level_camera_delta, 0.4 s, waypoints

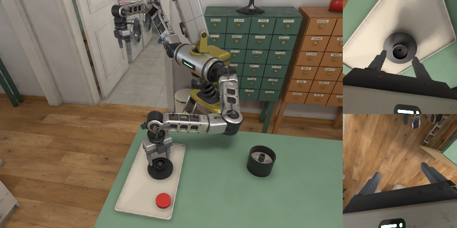R -292 509 1283, 0 100 0, 55 0 -83, 110. L -84 742 641, 0 100 0, 90 0 44, 70. Base. Camera 816, -3 62 79, 100 4 0

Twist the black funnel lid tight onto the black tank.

R500500500 L501542500500500500500 B500500500
